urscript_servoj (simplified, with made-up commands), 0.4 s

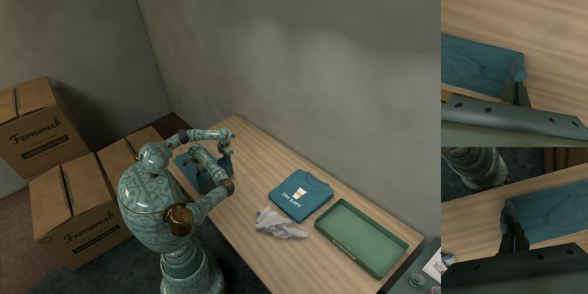R joints 79 -13 -76 91 115 -124 139, 332 160 210, -1 13 -99, -5 99 13, 5. L joints 83 27 -72 86 125 -138 -70, 528 167 208, -1 13 -99, 5 -99 -13, 6. Torso joints 344. Base. Camera -5 -960 1428, 31 68 -67, 84 -52 -14
right: servoj([1.3756, -0.2216, -1.3255, 1.5826, 2.0082, -2.1688, 2.4231])
right: rq_move(243)
left: servoj([1.4533, 0.4675, -1.2483, 1.4950, 2.1896, -2.4072, -1.2243])
left: rq_move(242)
set_torso([0.344])
set_base([0.000, 0.000, 0.0000])

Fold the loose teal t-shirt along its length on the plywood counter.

right: servoj([1.4665, -0.3311, -1.2959, 1.4432, 2.0611, -2.1697, 2.4100])
right: rq_move(241)
left: servoj([1.5358, 0.5523, -1.2714, 1.5281, 2.3017, -2.4515, -1.2246])
left: rq_move(240)
set_base([0.000, 0.000, 0.0003])
